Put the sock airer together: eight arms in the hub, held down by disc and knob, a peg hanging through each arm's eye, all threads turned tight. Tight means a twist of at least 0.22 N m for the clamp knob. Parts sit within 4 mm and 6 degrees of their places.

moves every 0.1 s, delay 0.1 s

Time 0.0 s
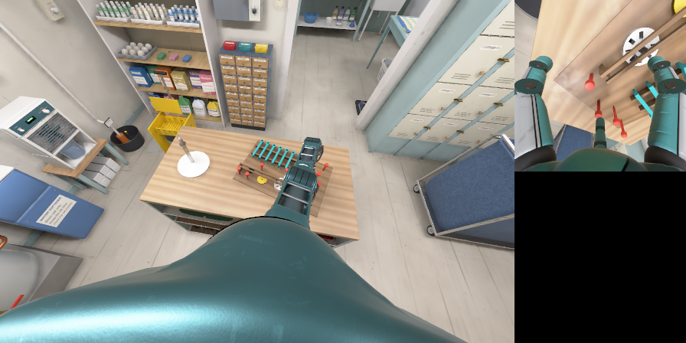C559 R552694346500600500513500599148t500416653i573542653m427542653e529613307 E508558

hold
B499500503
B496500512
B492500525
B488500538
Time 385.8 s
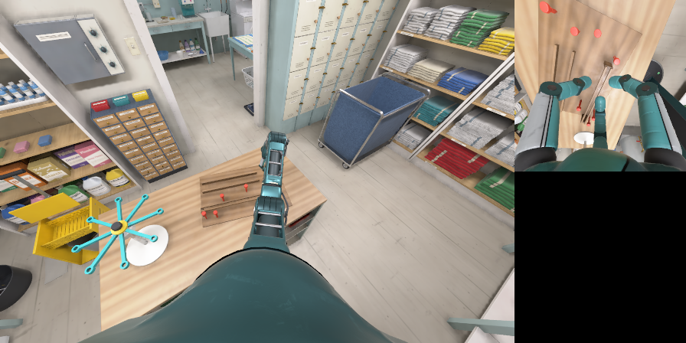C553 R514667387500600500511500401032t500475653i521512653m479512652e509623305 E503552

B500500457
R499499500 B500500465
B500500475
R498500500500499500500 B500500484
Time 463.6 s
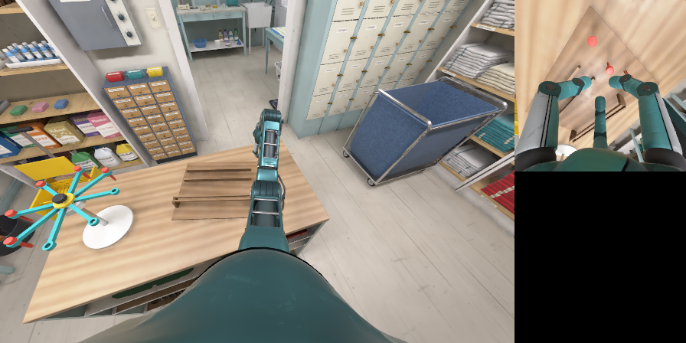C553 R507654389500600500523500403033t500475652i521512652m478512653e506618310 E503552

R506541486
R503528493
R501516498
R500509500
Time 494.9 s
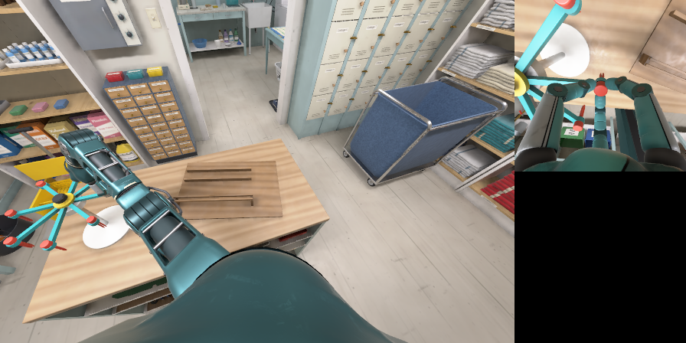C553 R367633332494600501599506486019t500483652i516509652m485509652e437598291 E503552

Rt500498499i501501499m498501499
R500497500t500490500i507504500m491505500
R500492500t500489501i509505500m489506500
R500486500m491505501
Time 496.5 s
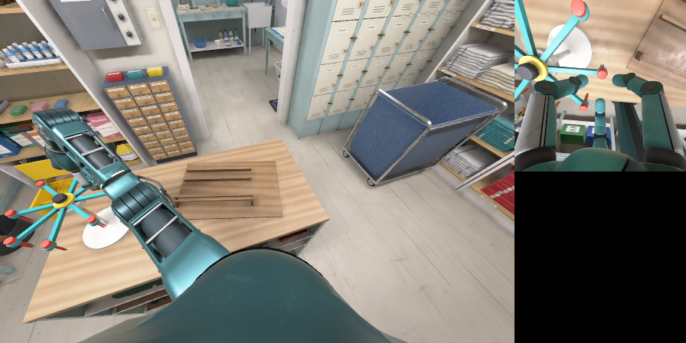C553 R367618332494600501599506486043t500470652i526515653m474515653e435590293 E503552

hold
hold
hold
hold
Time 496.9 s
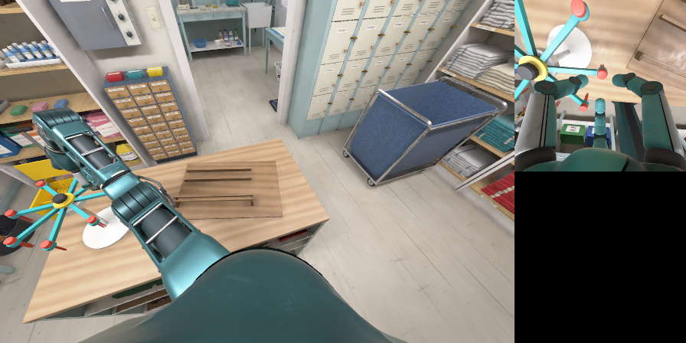C553 R367618332494600501599506486043t500470652i526515653m474515653e435590293 E503552

done
